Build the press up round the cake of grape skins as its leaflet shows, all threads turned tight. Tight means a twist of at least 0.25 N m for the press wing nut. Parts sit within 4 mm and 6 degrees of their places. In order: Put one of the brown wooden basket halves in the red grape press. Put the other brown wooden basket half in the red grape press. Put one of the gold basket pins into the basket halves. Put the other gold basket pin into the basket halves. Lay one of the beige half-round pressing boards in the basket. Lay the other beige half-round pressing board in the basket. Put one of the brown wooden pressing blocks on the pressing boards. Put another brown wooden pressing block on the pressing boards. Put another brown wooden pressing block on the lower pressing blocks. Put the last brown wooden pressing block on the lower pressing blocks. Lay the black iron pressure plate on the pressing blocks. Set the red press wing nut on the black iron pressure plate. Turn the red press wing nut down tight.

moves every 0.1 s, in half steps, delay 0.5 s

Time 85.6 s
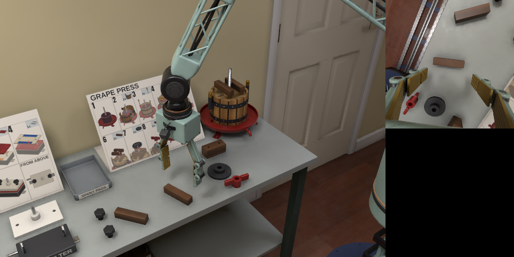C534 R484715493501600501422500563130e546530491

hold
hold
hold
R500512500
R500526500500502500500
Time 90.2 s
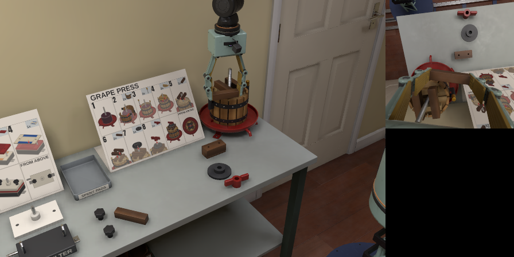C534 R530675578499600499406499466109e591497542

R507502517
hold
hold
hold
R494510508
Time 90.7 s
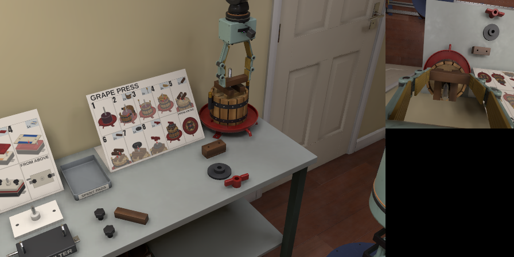C534 R540673597500600499414499449109e598497552

R489520517499498502500
R490526515
R496520509
R496510503
R500504500502500501515
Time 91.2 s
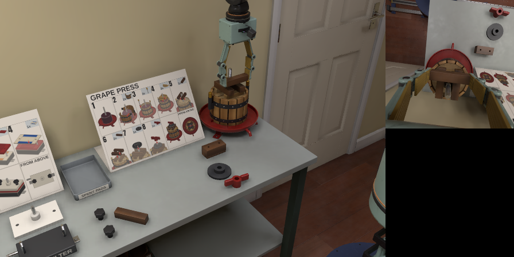C534 R539674598501600500414501449109e597498553

hold
hold
hold
hold
hold
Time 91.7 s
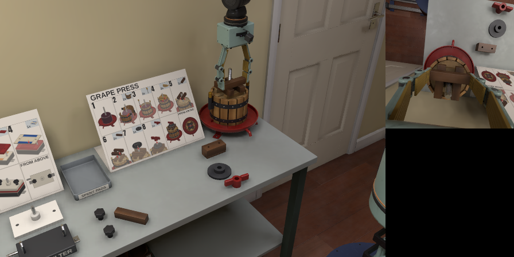C534 R538679600500600500415500448109e595501555

R500484500
R498468499
R491452487500502500500
R480450472500506500496
R464468446500510500500
R447492427500512500500
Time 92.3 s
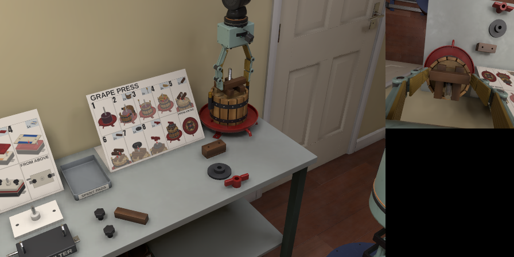C534 R538679600500600500415500448124e595500555

R442512415498514499500
R441520412498516499500
R443528413497516501500
R442532415498514504500
R442536415498514504500
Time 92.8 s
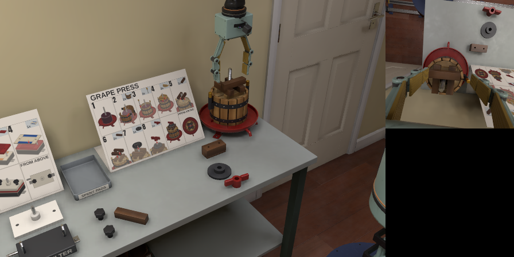C534 R532668591499600501412500453124e595495545

R442534415496516503500
R442534415496516503500
R444536416498514504500
R444536416498514504500
R444536416496514503500
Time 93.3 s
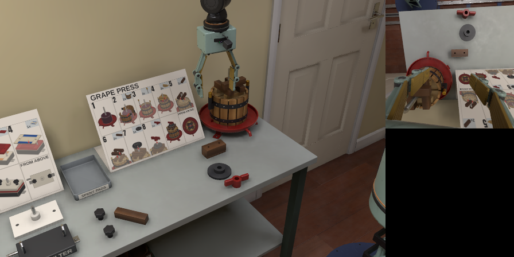C534 R516675568501600502406502467120e582500533

R442534415496516503500
R442534415498516504500
R442534415498514504500
R444536416498514504500
R443536418498516504500
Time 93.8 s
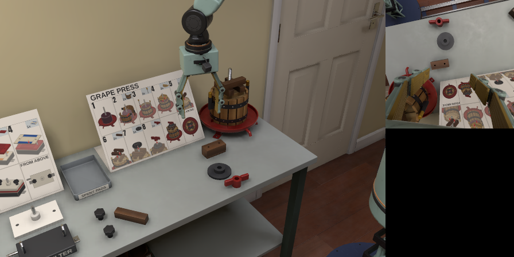C534 R500685545501600501402502481120e568509521

R442534415498516504500
R442534415497514505500
R442536415497514505500
R443536418498514504500
R442536415498516504500
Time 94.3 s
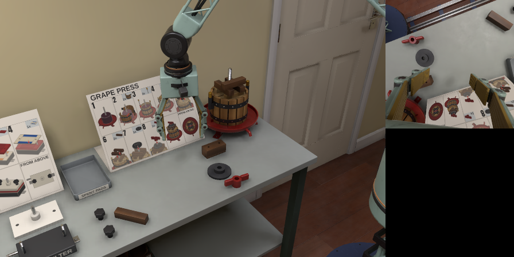C534 R484694521502600501400502496120e555520507

R442536415498516504500
R443534418498514504500
R441534417498514504500
R443536418497514505500
R446534424497514505500
